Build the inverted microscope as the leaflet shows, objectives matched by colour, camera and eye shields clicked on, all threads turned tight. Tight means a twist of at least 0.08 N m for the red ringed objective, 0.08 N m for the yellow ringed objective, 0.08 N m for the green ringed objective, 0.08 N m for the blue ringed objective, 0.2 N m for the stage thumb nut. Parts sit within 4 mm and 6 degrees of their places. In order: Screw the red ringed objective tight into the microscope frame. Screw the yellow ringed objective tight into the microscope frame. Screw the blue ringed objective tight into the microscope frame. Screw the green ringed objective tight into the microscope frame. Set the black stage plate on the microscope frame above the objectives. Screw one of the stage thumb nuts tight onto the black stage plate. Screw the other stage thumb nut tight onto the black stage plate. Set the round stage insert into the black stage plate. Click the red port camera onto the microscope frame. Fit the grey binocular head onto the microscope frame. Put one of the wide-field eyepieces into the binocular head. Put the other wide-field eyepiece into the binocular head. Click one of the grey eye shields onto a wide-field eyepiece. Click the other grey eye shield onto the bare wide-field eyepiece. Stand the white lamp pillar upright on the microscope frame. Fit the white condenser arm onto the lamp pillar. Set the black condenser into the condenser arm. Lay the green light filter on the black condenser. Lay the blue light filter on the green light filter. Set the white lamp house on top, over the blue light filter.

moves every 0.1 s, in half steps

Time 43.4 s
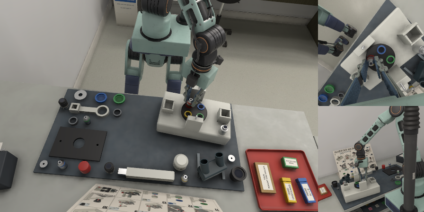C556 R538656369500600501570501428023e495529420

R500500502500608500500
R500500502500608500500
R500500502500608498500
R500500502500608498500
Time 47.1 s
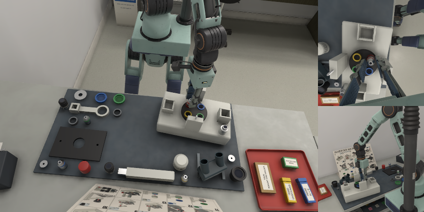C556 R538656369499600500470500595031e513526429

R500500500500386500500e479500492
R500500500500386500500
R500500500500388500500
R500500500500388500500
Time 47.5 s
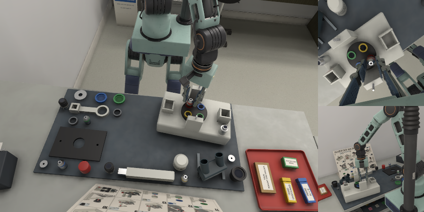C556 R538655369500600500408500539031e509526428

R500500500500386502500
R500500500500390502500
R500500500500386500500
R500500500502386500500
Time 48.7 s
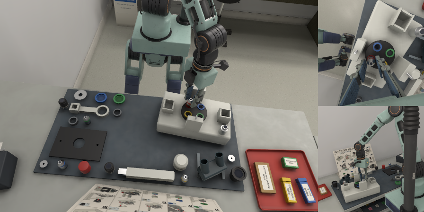C556 R538655369500600501558501419031e496529422

R500500500500388500500
R500500500500396500488
R500500500500436500500
R500500500500478500500
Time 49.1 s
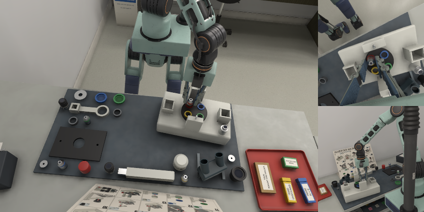C556 R538655369500600501597501476024e491531419

hold
R500500500500508500500
R500500500500550500495
R500502500500592500500
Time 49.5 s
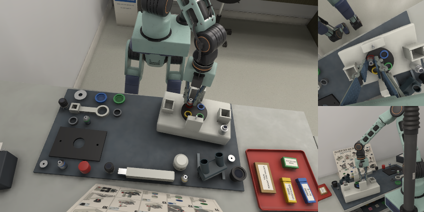C556 R538655369499600501596501471023e492530420

R500502500500610500500
R500502500500616500500
R500502500500614500500
R500502500500616500500
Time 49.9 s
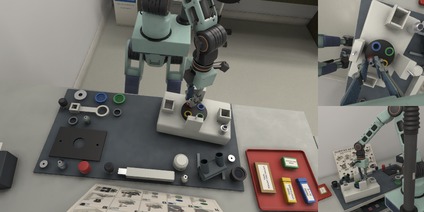C556 R538655369500600501532501405023e499528423

R500502500500614500500
R500502500500614500500
R500502500500614500500
R500502500500614500500
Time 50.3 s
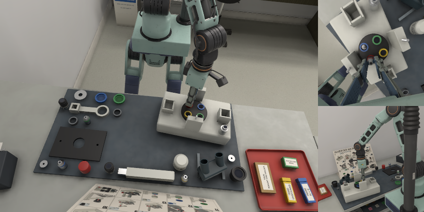C556 R538655369500600501458501409023e504527425

R500502502500614500500
R500502502500612500500
R500502502500616500500
R500502500500614500500
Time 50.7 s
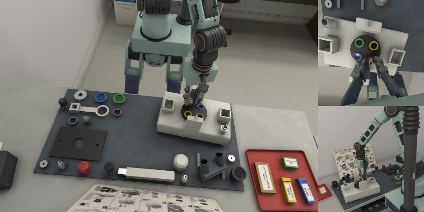C556 R538655369500600501401500485023e508526427

R500502500500616500500
R500502502500612500500
R500502502500616500500
R500502502500614500500
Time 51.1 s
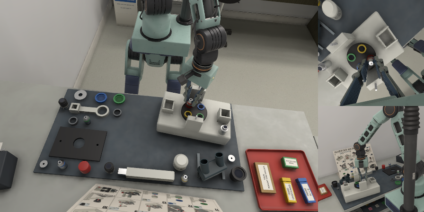C556 R538655369499600501426499567023e511526428

R500502502500614500500
R500502500500614500500
R500502500500614500500
R500502500500604500500
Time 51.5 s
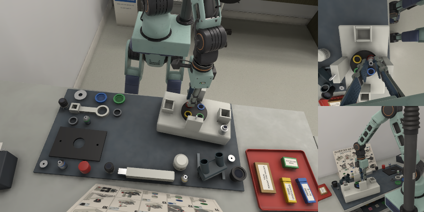C556 R537655369499600501493499600023e515526429

R500502502500564500500
R500502500500522500500
hold
hold
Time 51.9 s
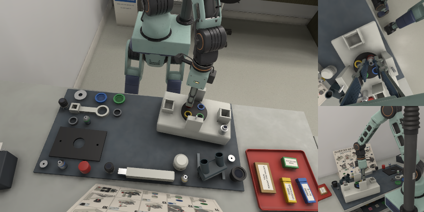C556 R537655369499600501533499594023e516526430

R500502500500498500510
R500502500500498500508
hold
hold
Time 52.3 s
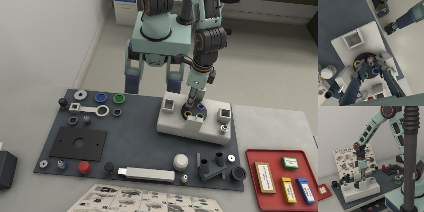C556 R537656369499600501533499595031e516526429

R502500500500492500500
R502498500500452500500
R500498500500410500500
R498498500500392500500
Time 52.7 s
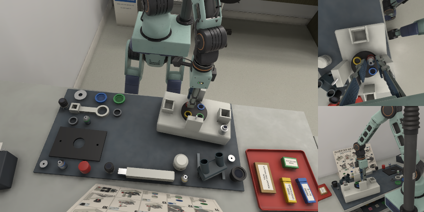C556 R538656369499600501498499600031e515526429

R500500500500386500500
R500500500500384500500e479500492
R500500500500384500500
R500500500500386500500
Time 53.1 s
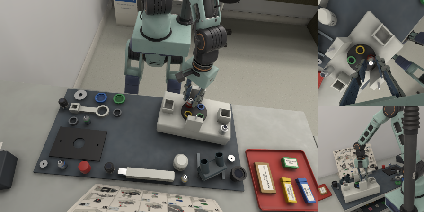C556 R538655369499600500421499562031e511526428

R500500500500386500500
R500500500500384500500
R500500500500388500500
R500500500500388500500
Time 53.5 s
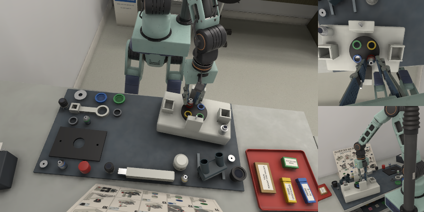C556 R538655369500600500402500480031e507526427

R500502500500384500500
R500502500500386502500
R500500500500384502500
R500498500500386500500
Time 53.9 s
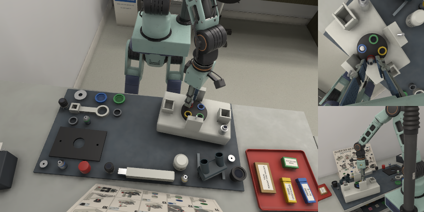C556 R538656369499600500443500418031e504527425

R498500500500384500500
R500500500500384500500
R500500500500384500500e471508484
R500500500500386502500
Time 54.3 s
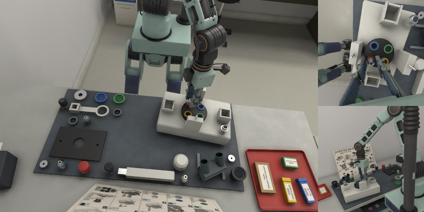C556 R538655369500600500538501407031e499528423

R500500500500386502500
R500500500500388500500
R500500500500394500488
R500502500500432500500
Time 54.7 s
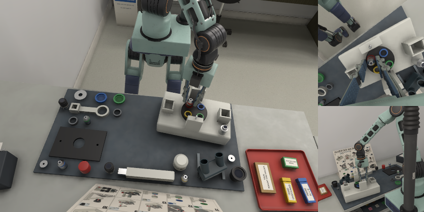C556 R538655369499600500591501459031e492530420

hold
R500500500
R500500500500508500500
R500500500500548500495
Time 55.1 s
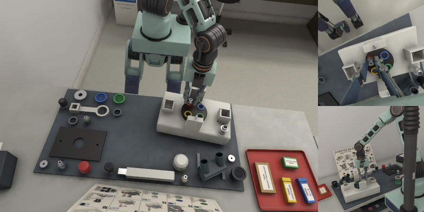C556 R538656369499600500597501475023e492530419

R500500500500592500500
R500500500500612500500
R500500500500616500500
R500500500500614500500
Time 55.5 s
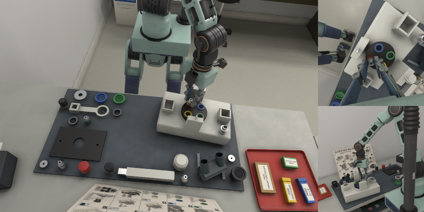C556 R538656369499600501551501414023e498528422

R500500500500612500500
R500500500500612500500
R500500500500614500500
R500500500500616500500
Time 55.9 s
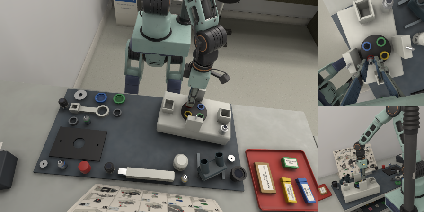C556 R538656369499600501478501402023e503527424

R500500502500614500500
R500500502500614500500
R500500502500612500500
R500500502500616500500
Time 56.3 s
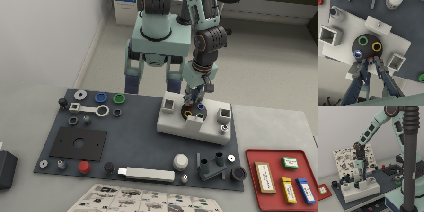C556 R538656369500600501406500465023e507526426

R500500502500614500500
R500500502500614500500
R500500502500614500500
R500502502500616500500
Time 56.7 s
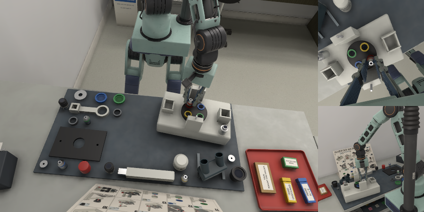C556 R537656369500600501408499539023e511526428

R500502502500616500500
R502502502500614500500
R502502502500612500500
R502502502500614500500
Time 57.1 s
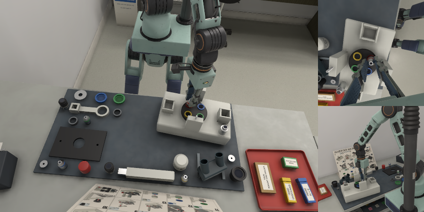C556 R537656369499600501482499598023e514526429

R502502502500606500500
R502502500500566500500
R502502500500524500500
hold
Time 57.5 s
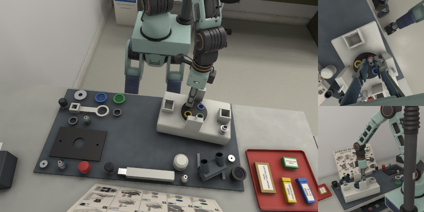C556 R537656369499600501532499595023e516526429

hold
R502502500500498500510
R502502500500498500508
R500500500
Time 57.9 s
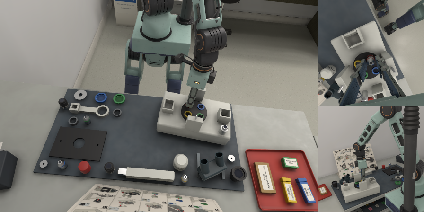C556 R538656369499600501533499595031e516526429

hold
R500500500500492500500
R500500500500452500500
R500498500500410500500
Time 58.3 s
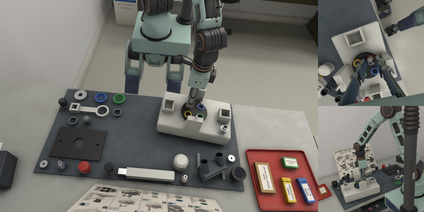C556 R538656369499600501525499597031e516526429

R500498500500392500500e478500496
R500500500500386500500
R498500498500384500500
R500500500500384500500
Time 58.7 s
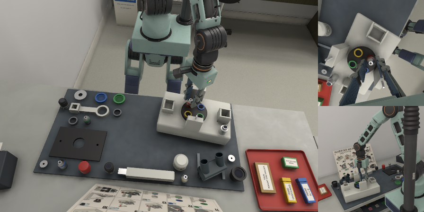C556 R538656369499600500437499578031e512526428

R500500500500386500500
R500500500500386500500
R500500500500386500500
R500500500500386500500
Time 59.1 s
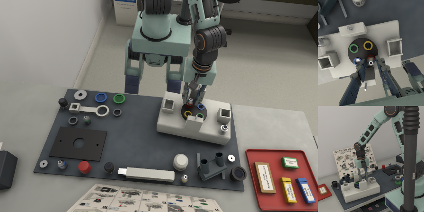C556 R538656369500600500401500513031e508526427

R500500500500386500500
R500500500500386500500
R500500500500386502500
R500500500500386502500
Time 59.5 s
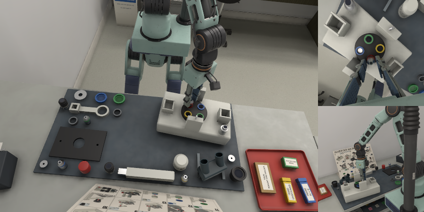C556 R538656369500600500434500425031e505527426

R500500500500384500500
R500500500500386500500
R500500500500386500500
R500500500500384502500e471508484
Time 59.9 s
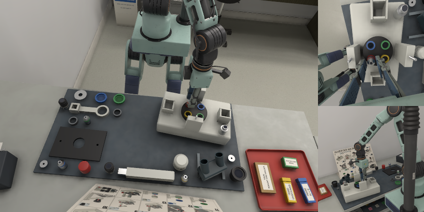C556 R538656369500600500515500401031e501528424

R500500500500384502500
R500500500500388500500
R500502500500386500500
R498502500500396500489
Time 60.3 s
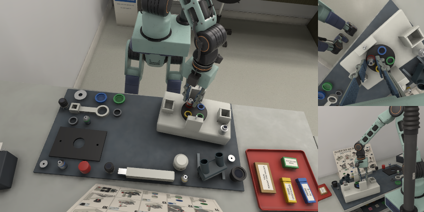C556 R538656369499600500580501440031e494530420

R500500500500436500500
R500500500500476500500
hold
R500500500500508500500
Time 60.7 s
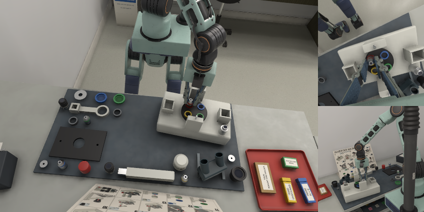C556 R538656369500600500597501476023e492530419

R500500500500548500495
R500500500500590500500
R500500500500606500500
R500500500500610500500
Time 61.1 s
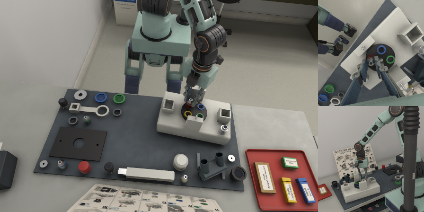C556 R538656369499600500577501436023e496529421

R500500500500612500500
R500500500500612500500
R500500500500612500500
R500500500500610500500
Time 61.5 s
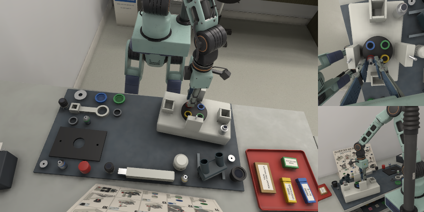C556 R538656369499600501502501400023e502528424

R500500500500612498500
R500500500500610498500
R500500500500610500500
R500500500500612500500
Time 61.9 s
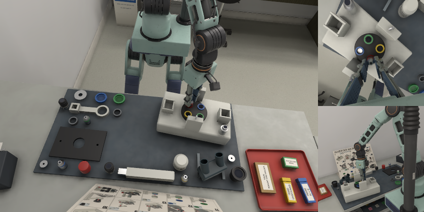C556 R538656369500600500419500441023e506527426

R500500500500610500500
R500500500500610500500
R500500500500612500500
R500500500500612500500
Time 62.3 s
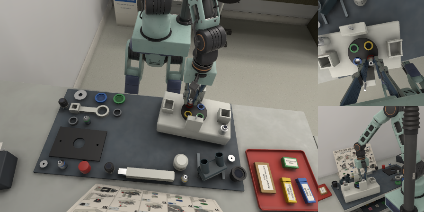C556 R538656369500600500401500511023e510526427

R500500500500612500500
R500500500500610498500
R500500500500606498500
R500500500500598500500
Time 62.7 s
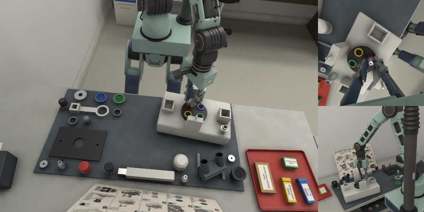C556 R538656369500600501451499587023e513526428

R500500500500580500500
R500500500500560500500
R500500500500540500500
R500500500500482500500
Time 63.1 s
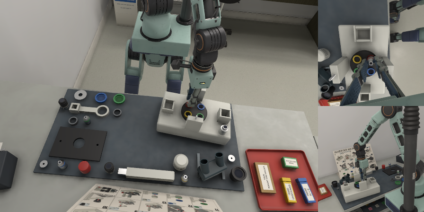C556 R538656369500600501493499600024e515526429

hold
hold
R500500500500500500500
hold
R500500500500506500500
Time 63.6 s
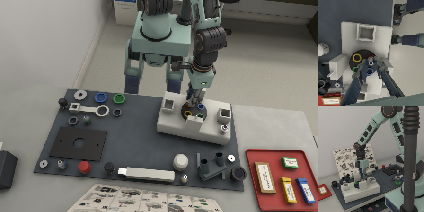C556 R538656369500600501483499598023e514526429

R500500500500520500500
R500500500500526500500
R500500500500516500500
hold
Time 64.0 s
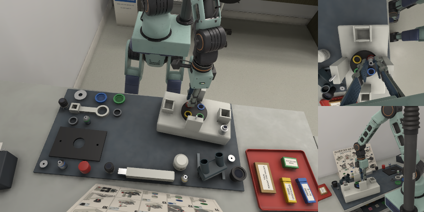C556 R538656369500600501495499600023e515526429

hold
R500500500500500500510
R500500500500500500508
hold
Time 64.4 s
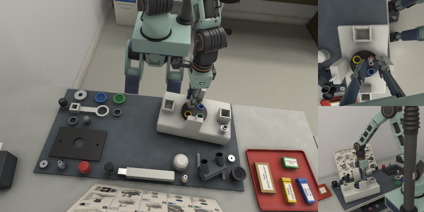C556 R538656369500600501496499600031e515526429

hold
hold
hold
R500478500
R498456496500498500500
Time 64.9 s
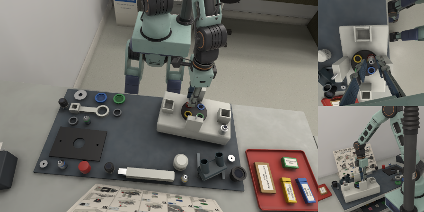C556 R538653369500600501496499600031e514526430

R496440478500488500500
R494434452500474500500
R492440424500458500500
R491456406502448500500
